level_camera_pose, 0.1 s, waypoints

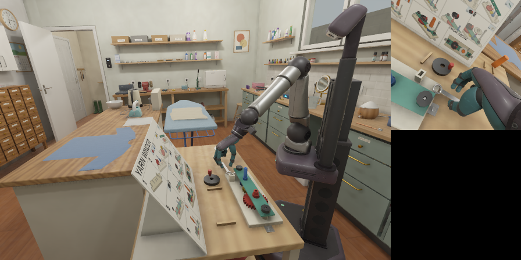R 121 433 740, 1 99 -12, -99 0 -11, 25, tips 14 26 125, 24 67 126, 6 66 125, -10 41 66, -22 39 59. Base. Camera 469, -1 33 94, 100 4 0
R530608435501599488401500489025t500500500i500500500m500500500r500500500l500500500 B500500500

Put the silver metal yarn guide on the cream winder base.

R530613435502599489401500489025i500500499l500500499
